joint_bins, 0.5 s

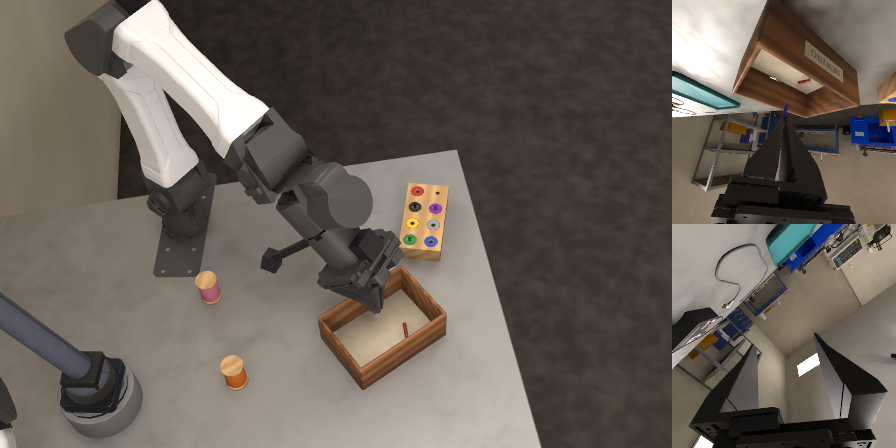R joints -57 -60 167 10 18 2, 270 -327 127, 95 27 -14, -18 87 46, 75. L joints 36 -7 125 21 96 6, 357 98 90, 58 -30 -76, 46 89 1, 4. Camera 417 -472 1009, -10 60 -79, 100 5 -8

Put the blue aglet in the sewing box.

128 128 128 128 128 128 255 128 151 123 131 125 128 0
